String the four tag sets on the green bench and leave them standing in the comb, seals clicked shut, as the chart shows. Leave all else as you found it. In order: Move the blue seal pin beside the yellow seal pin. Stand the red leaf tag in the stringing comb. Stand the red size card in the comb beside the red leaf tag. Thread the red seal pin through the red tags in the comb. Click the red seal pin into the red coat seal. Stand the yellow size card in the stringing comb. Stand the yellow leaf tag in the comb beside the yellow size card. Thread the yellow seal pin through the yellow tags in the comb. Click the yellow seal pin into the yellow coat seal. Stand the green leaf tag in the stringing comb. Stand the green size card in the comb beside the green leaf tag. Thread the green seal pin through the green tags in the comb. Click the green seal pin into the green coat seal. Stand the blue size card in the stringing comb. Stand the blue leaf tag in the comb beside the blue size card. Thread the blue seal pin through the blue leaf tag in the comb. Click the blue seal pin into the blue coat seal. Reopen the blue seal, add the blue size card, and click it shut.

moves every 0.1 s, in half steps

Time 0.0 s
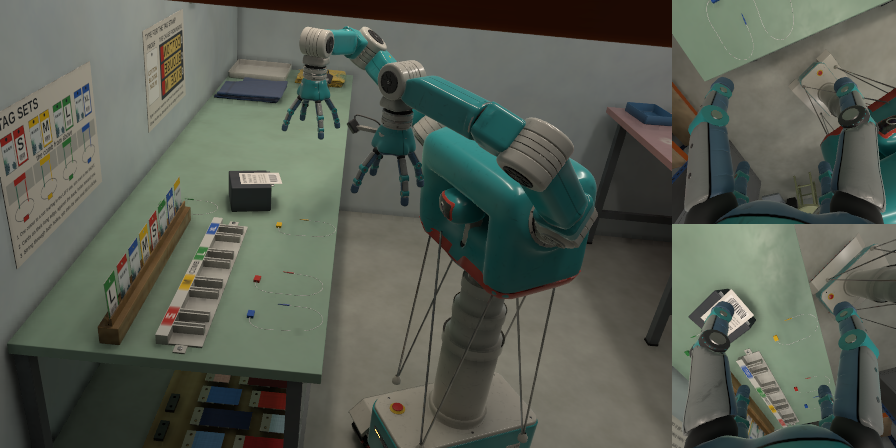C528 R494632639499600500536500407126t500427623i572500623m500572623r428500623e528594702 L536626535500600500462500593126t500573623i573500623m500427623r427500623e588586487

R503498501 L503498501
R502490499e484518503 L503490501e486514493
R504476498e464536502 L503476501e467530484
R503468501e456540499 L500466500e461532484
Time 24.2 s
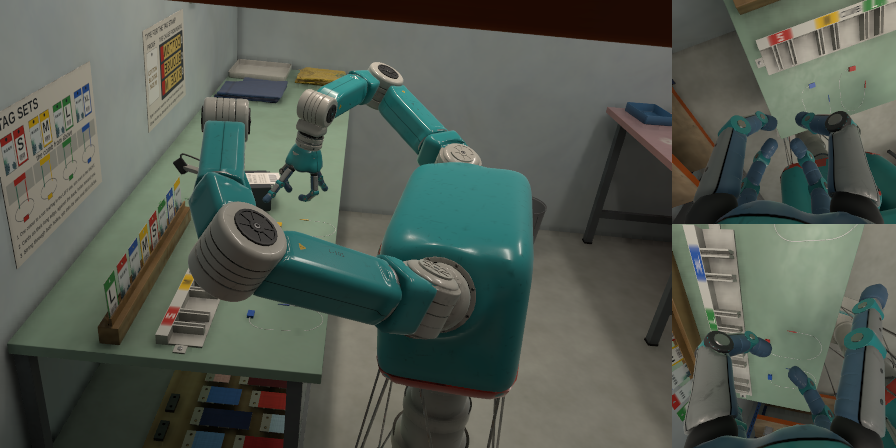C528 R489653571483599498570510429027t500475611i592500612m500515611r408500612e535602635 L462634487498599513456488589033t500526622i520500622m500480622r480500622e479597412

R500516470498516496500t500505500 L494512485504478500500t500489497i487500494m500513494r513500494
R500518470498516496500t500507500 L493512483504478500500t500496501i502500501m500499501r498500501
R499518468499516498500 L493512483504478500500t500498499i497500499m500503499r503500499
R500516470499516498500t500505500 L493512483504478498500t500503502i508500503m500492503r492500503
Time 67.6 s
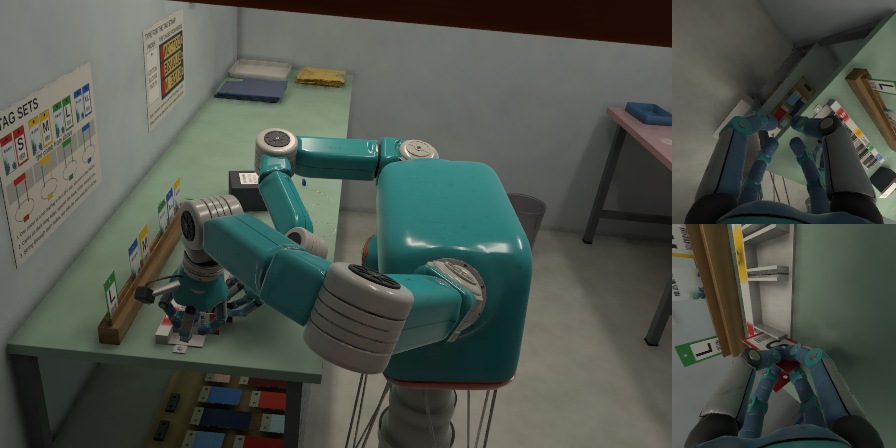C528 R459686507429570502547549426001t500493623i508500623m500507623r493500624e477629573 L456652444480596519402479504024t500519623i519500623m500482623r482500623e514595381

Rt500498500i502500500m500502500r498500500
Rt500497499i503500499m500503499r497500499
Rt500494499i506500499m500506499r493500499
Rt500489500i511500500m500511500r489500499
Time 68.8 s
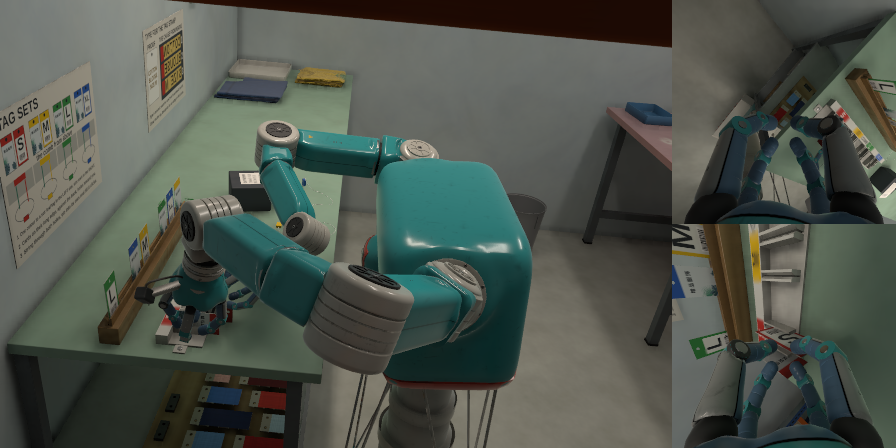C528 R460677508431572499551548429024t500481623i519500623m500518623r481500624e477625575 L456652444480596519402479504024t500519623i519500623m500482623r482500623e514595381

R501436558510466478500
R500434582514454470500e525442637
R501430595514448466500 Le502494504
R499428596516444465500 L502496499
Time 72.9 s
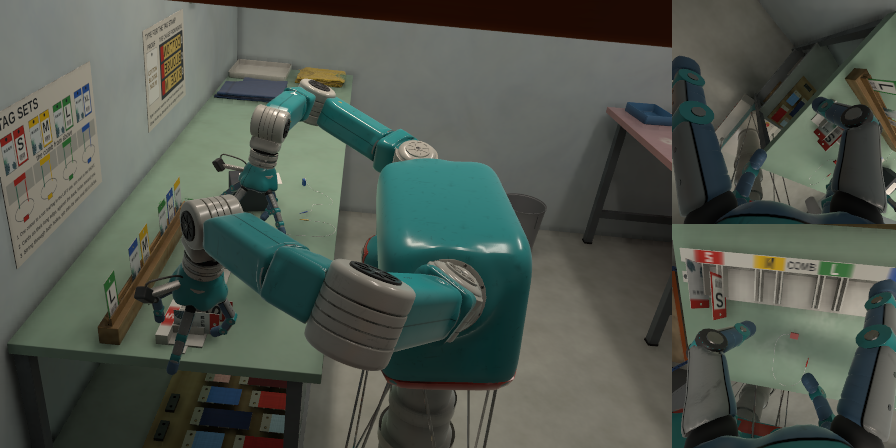C528 R466657548483598487561521576069t500454623i596500608m500537618r404500608e494613624 L456652444480596519402479504069t500546623i596500609m500464617r407500612e515594381

R511510506510446504500t500507497m500489494e502504506 Lt500492496m500511494
R514510507510446502500t500509493m500489497e504500505 Lt500490492m500511497
R514510507510446502500t500512490m500490499e502506504 Lt500488490m500510499
R513510505510446502500t500512491m500487499 Lt500488492m500513499
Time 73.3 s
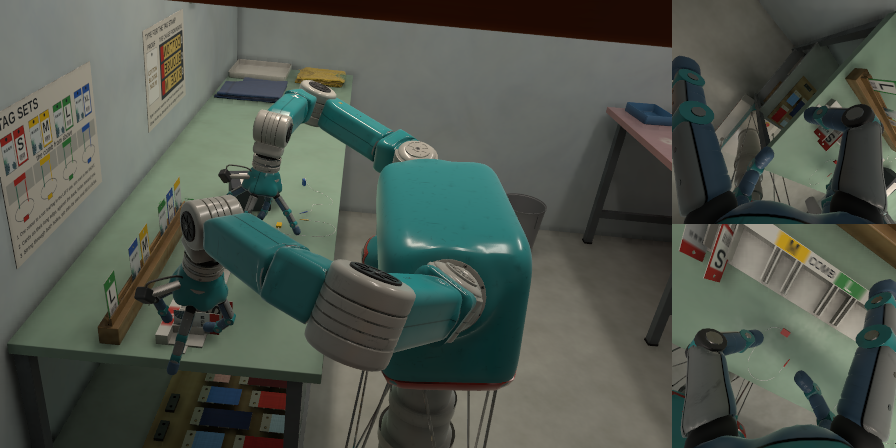C528 R469659549485598488529515594049t500463618i596500608m500525612r404500608e494614625 L456652444480596519402479504047t500536617i596500609m500475611r407500612e515594381

R513510505510446502500t500509495m500492500 Lm500508500
R513512505510446502500t500506498m500494500 Lt500494499
R513510505508444503500t500505499m500496499 Lt500495500m500504500
R513510505507444501500t500505500 Lt500495500
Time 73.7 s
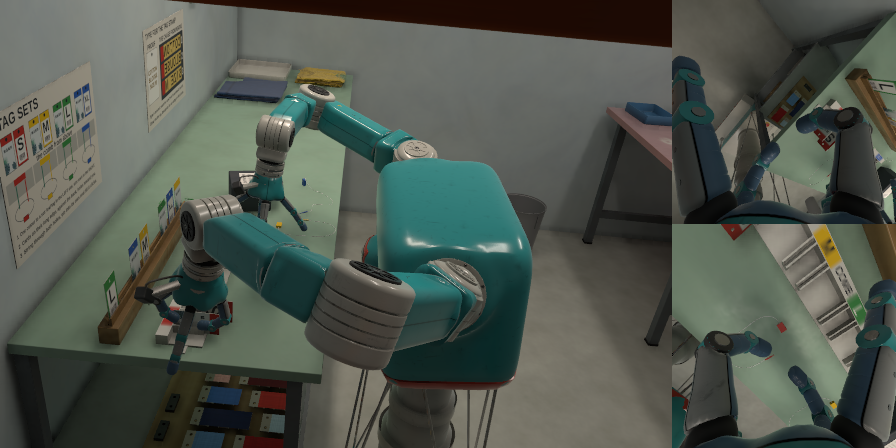C528 R471663551488599490482507598027t500475611i596500608m500515612r404500608e494617626 L456652444480596519402479504026t500524612i596500609m500485611r407500612e515594381

R513510505507446501500t500507500 Lt500493500
R513510505508446503500t500506500m500499500
R511512506510446502500t500505500 Lt500495500
R511510506509446501500t500505500 Lt500495500
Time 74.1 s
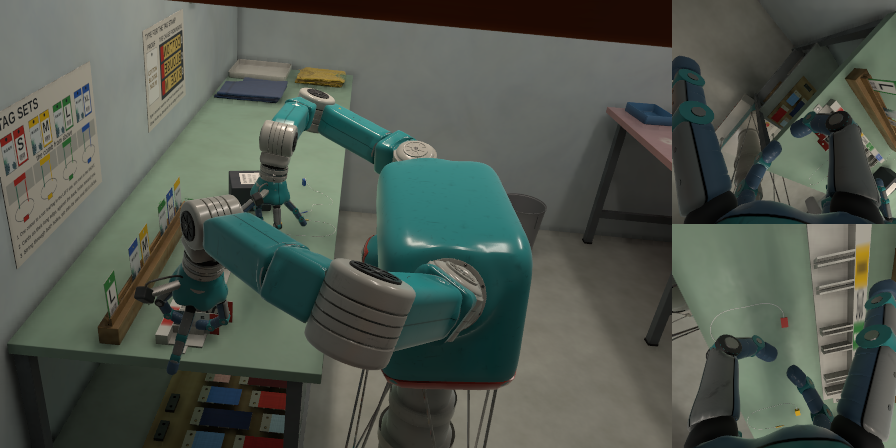C528 R474666552489599492444500583018t500482611i596500608m500514611r404500608e494619627 L456652444480596519402479504017t500518612i596500609m500487611r407500612e515594381

R513510505506446500500t500503500 Lt500500499m500501499
R514510507504444500500t500502498i499500501m500496498r501500501e505506507 Lt500498498i499500501m500504497r497500498
R514510507505444502500t500501500i500500501m500499500r499500500e504504505 Lt500498500i501500500m500499500r498500498
R513510505507446501500t500502499m500498499r500500501e501504502 Lm500499501r497500497
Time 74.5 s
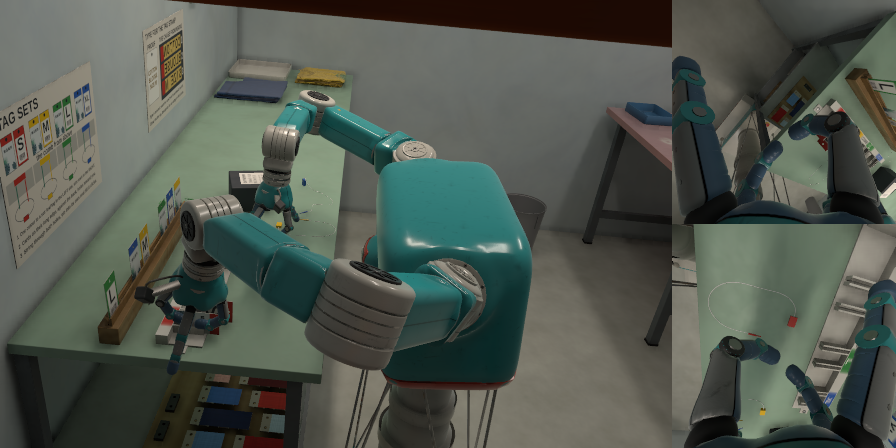C528 R476669554491599493415496552013t500485610i596500608m500512610r404500609e495621628 L456652444480596519402479504013t500515610i596500609m500489610r406500611e515594381

R513512505506446500500t500504498i496500503m500495497r503500503
R513510505506446500500t500501501i499500500m500501501r501500500
R511510506504446500500t500500501i502500498
R513510505504444498500r497500498
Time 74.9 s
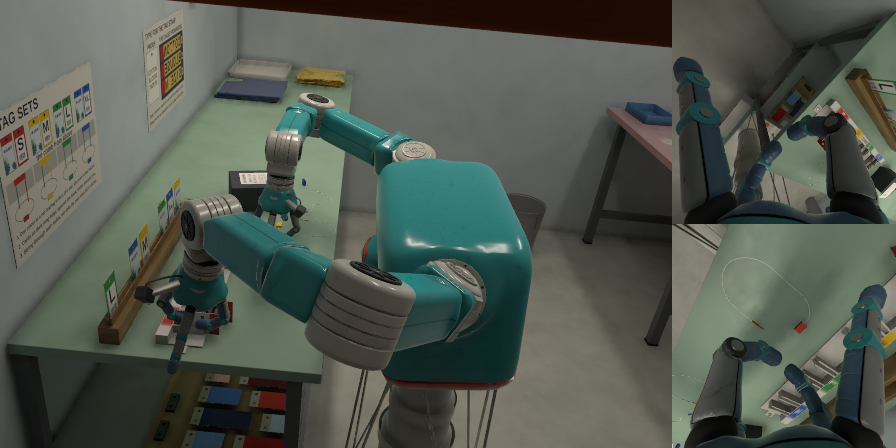C528 R479672555493600495401494513010t500487611i592500612m500511610r407500611e495623629 L456652444480596519402479504013t500513611i595500610m500487611r404500609e515594381

R514510507504444498500m500502501 Li502500498
R513510505504444500500i502500498
R511512506504446500500i502500498
R511510506504446498500
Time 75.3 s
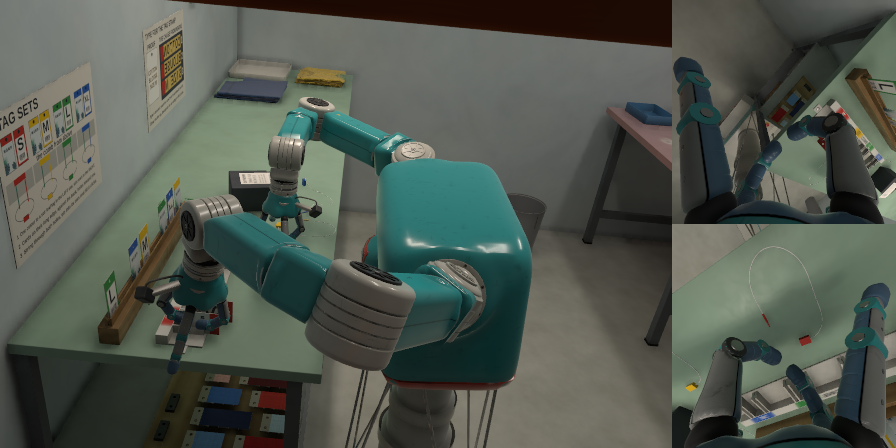C528 R481675556495600497405495471012t500487611i593500611m500513611r404500608e495625629 L456652444480596519402479504013t500513611i595500610m500487611r404500608e515594381

R513510505504444498500i502500498
R513510505504444498500e502504506
R513510505504446498500e502502506
R513510505504446498500i502500498
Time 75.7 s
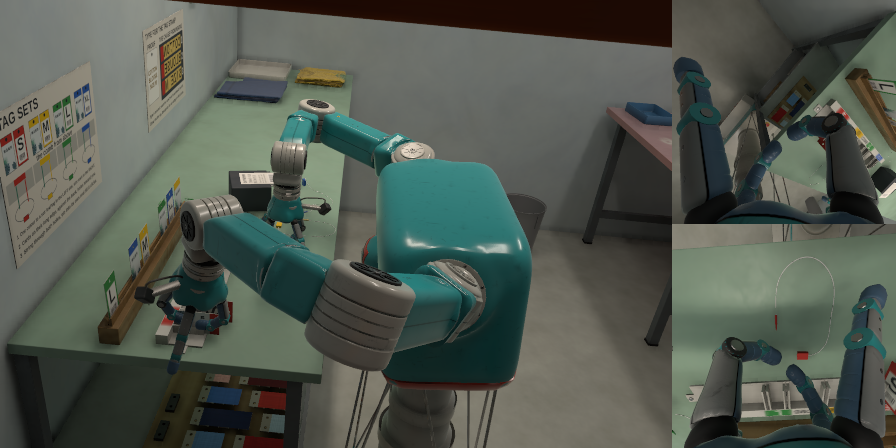C528 R484677558497600498425497434012t500487611i592500612m500513611r403500608e496627630 L456652444480596519402479504013t500513611i595500610m500487611r404500608e515595381

R514512507504444498500
R514512507501444497500i502500498
R511510506501446497500
R509508505501454497500
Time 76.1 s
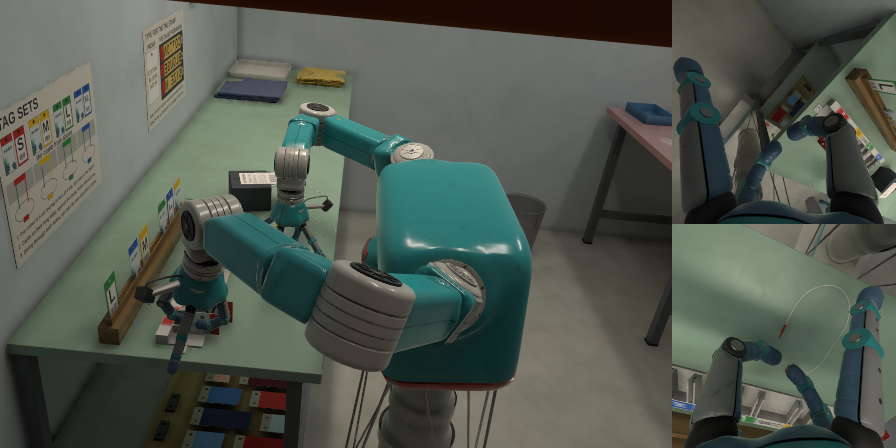C528 R486680559499600500459499409012t500487611i590500613m500513611r403500608e496629631 L456652444480596519402479504013t500513611i595500610m500487611r404500608e515595381

R508506503501466497500
R505502502500482500500
R504498500500494500500
hold
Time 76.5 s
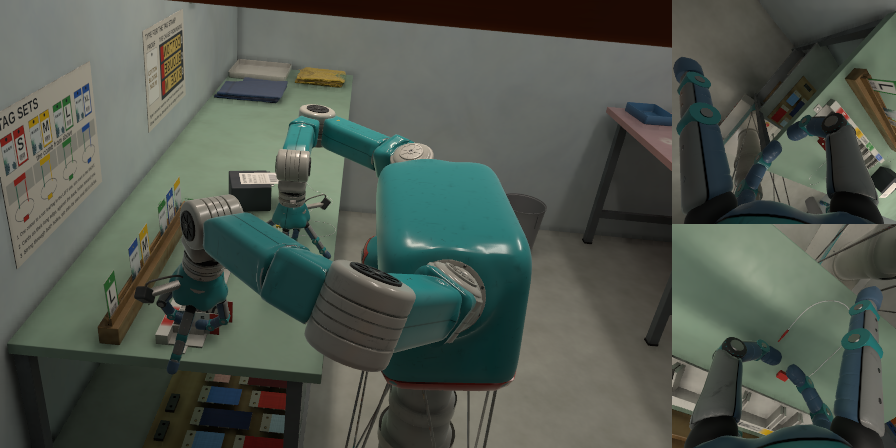C528 R487682560500600500475500403012t500487611i590500614m500513611r403500608e497630631 L456652444480596519402479504013t500513611i595500610m500487611r404500608e515595381

hold
R504530500
R512562502
R512562502
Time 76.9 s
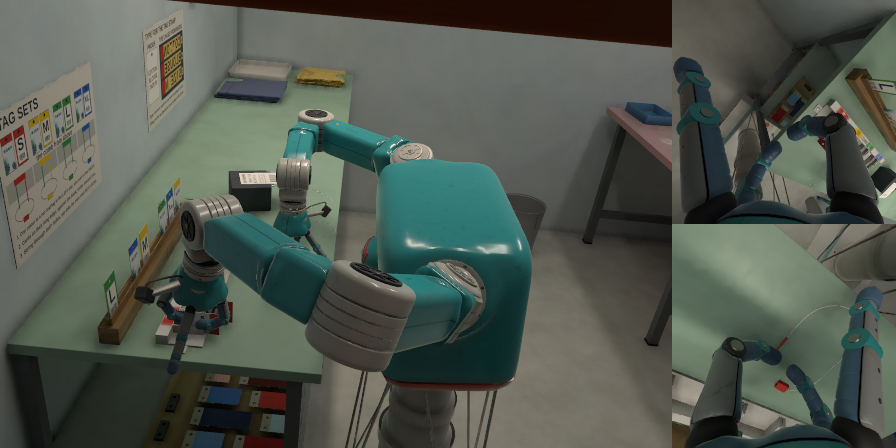C528 R488689560500600500474500403012t500487611i590500614m500513611r403500608e497634632 L456652444480596519402479504013t500513611i595500610m500487611r404500608e515595381

R509546501e502524499
R504530500
R502518499
R502508499
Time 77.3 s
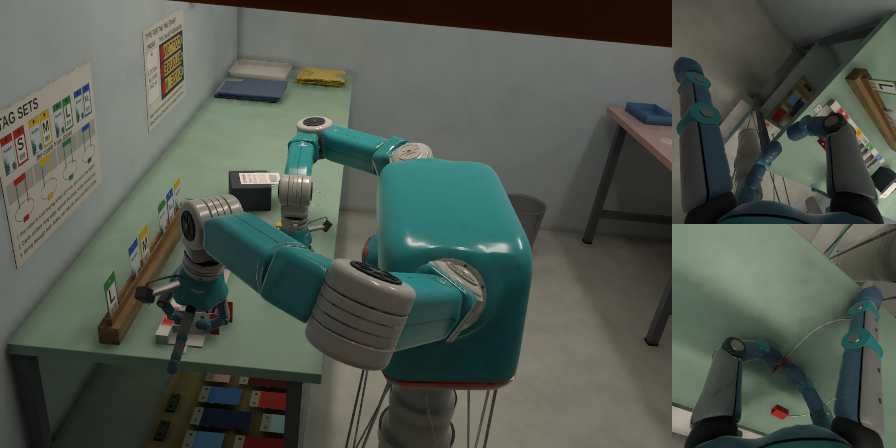C528 R489696560500600500474500403012t500487611i590500614m500513611r403500608e497639631 L456652444480596519402479504013t500513611i595500610m500487611r404500608e515594381

hold
Ri504500496
Ri505500496
hold
Ri504500497
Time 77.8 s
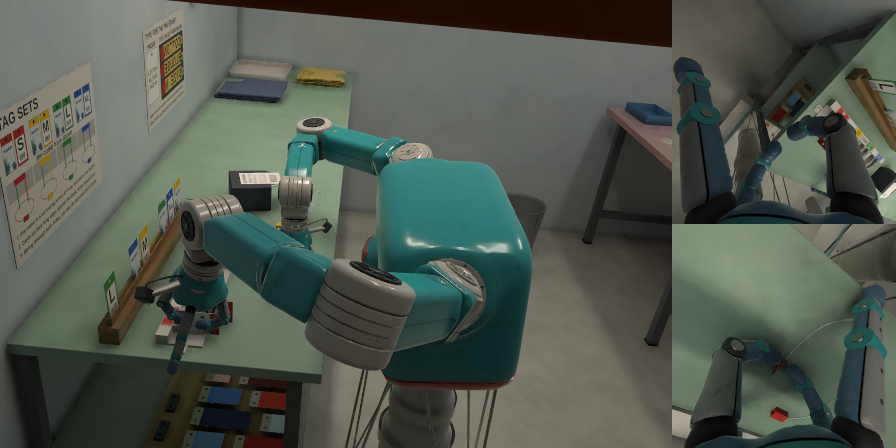C528 R489697560500600500474500403012t500487611i592500613m500513611r403500608e497639631 L456652444480596519402479504013t500513611i595500610m500487611r404500608e515594381

Ri503500497
Ri502500498
Ri502500498
R500498500
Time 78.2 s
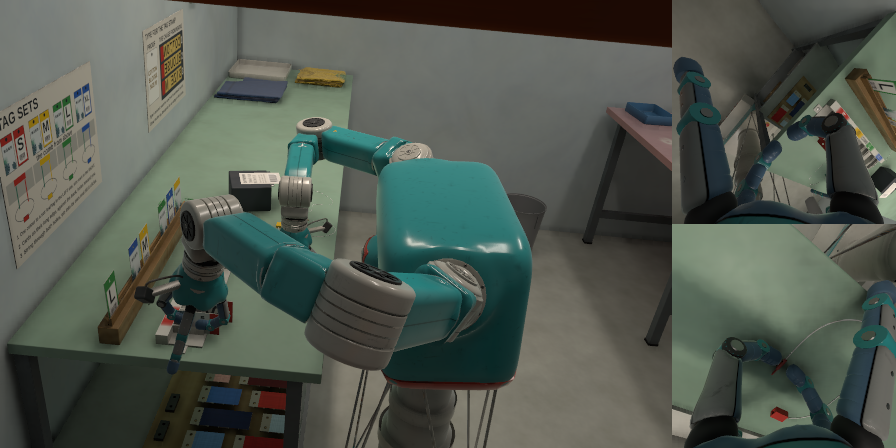C528 R489697560500600500474500403012t500487611i596500609m500513611r403500608e497639631 L456652444480596519402479504013t500513611i595500610m500487611r404500608e515594381

R500500500
hold
R502500499
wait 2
R501498502
Rt500504500m500496500
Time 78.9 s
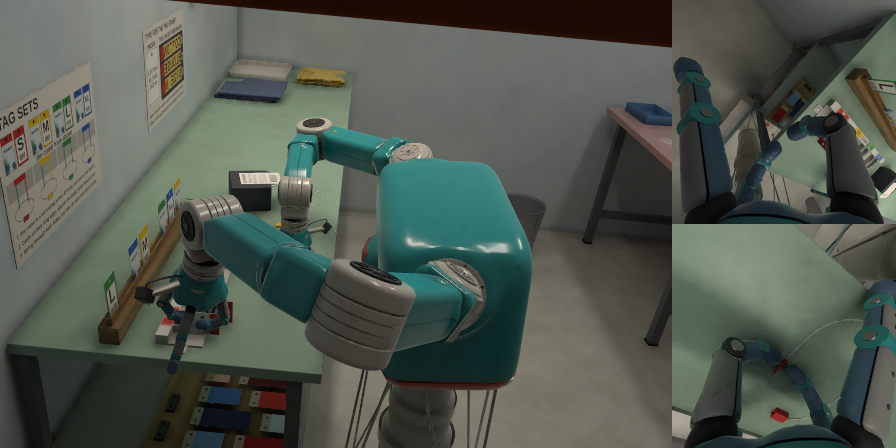C528 R489697560500600500474500403012t500487611i596500609m500513611r403500608e497639632 L456652444480596519402479504013t500513611i595500610m500487611r404500608e515594381

Rt500505500
Rm500495500
Rt500505500m500495500
Rt500505500m500496500
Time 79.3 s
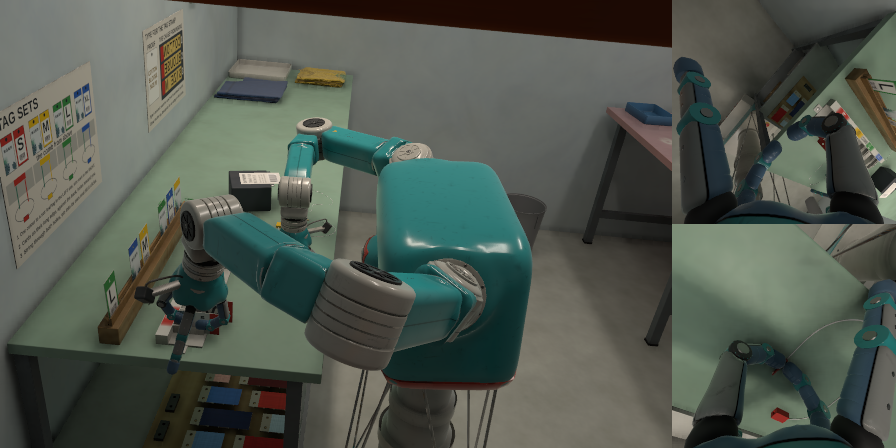C528 R489697560500600500474500403001t500493611i596500609m500507611r403500608e497639632 L456652444480596519402479504013t500513611i595500610m500487611r404500608e515594381

Rt500505500m500496500
Rt500501499m500498498r501500501
Rt500502497i497500503m500494495r504500503
Ri495500504r505500504
